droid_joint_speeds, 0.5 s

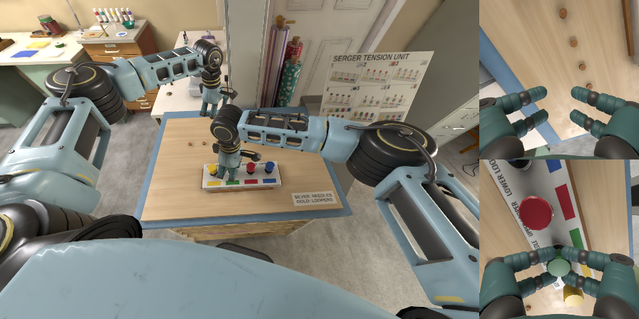R joints 85 -5 -97 82 85 -83 -91, 382 119 72, 0 0 -100, -100 2 0, 5, tips 19 -11 107, 19 10 108, -19 10 107, -19 -10 108. L joints 92 36 -97 68 -87 85 -155, 585 243 118, 0 1 -100, -99 11 0, 28, tips 19 22 109, 19 -22 109, -19 -22 109, -19 23 109. Torso joints 723. Base. Head 15 57. Camera 122 21 560, 53 14 -84, 26 -96 0

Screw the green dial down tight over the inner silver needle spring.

[-0.05, 0.00, 0.05, 0.00, -0.05, -0.05, 1.92, 1.00, 0.000, 0.000, 0.000, 0.000, 0.000, 0.000, 0.000, -0.002, -0.002, 0.000, 0.000, 0.000, 0.00, 0.00, 0.00, 0.00, 0.00, 0.00, 0.00, 0.75, 0.000, 0.000, 0.000, 0.000, 0.000, 0.000, 0.000, 0.000, 0.000, 0.000, 0.000, 0.000, -0.001, 0.000, 0.000, 0.000, 0.00, 0.00]
